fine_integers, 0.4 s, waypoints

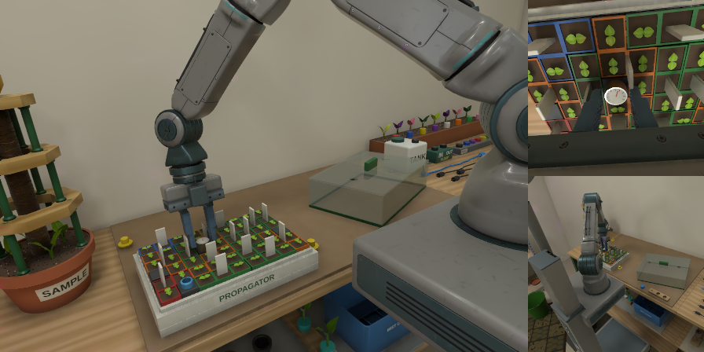R 439 362 870, -16 0 -99, 0 -100 1, 33. Camera -148 527 1206, 83 -45 -34, -50 -86 -7
43901,36151,87046,31258,-19,-2591,3281

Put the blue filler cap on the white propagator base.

43557,33125,91425,31362,-894,-2516,3281
